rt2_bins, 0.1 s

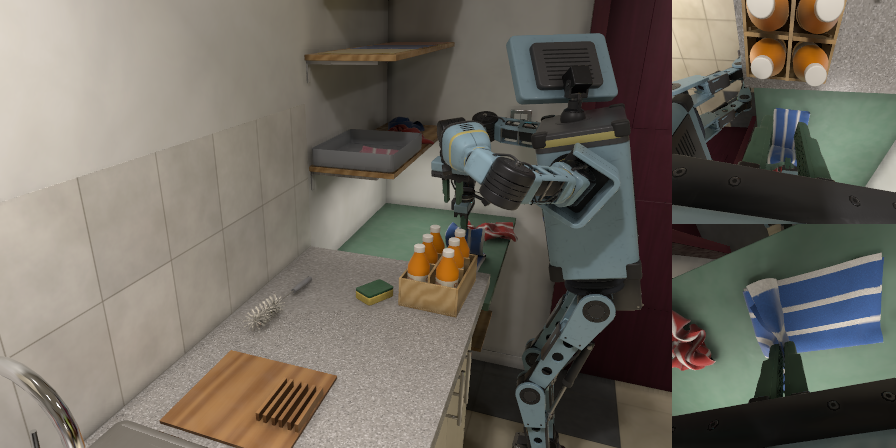R 355 -66 942, -1 -18 -98, 4 98 -18, 4. L 330 276 1164, -3 -17 -98, 99 -17 0, 26. Base. Camera 16 1745 1659, 40 -84 -36, -91 -42 -2

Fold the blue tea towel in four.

0 128 139 124 124 128 128 250 128 128 128 128 128 128 196 128 128 128
